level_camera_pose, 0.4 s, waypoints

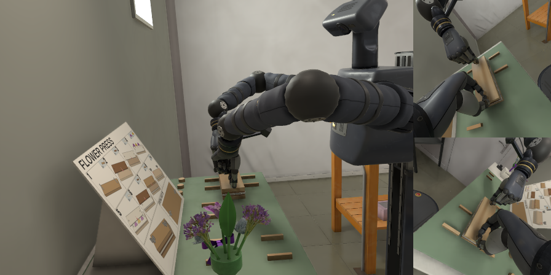R 47 362 1135, 1 100 0, 4 0 -100, 3, tips 12 33 124, 16 58 125, 6 44 64, -10 41 57, -21 40 52. L 50 362 979, 0 100 0, 15 0 -99, 2, tips 18 -35 124, 16 -60 125, 7 -45 63, -10 -41 57, -21 -40 52. Base. Camera 423, -2 21 98, 100 8 0
R512591534501600500504500400003t500500500i500500500m500500500r500500500l500500500 L512590495500600500515500401002t500500500i500500500m500500500r500500500l500500500 B500500500

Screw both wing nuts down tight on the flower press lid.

R512591534501600500491500400000t504511497i501491497m500501498r500502499l500501499 L512590495500600500501500400000t499490497i502511496m500499500r499499499l500499499
